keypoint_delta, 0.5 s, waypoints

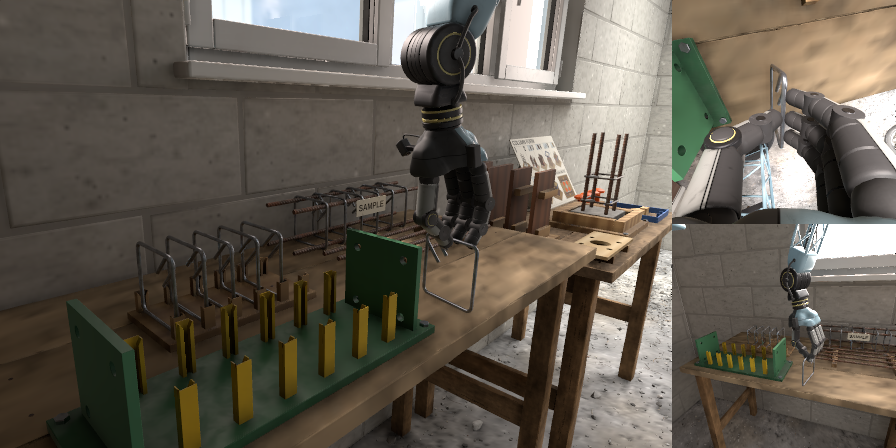R 193 203 731, 18 98 11, 83 -21 52, 1, tips 0 -14 176, 30 10 179, 0 11 178, -30 11 179. Camera 318, 0 25 97, 100 -2 0

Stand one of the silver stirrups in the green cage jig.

R500412500503499503495501498t500509496i500495497m500495498r500494498
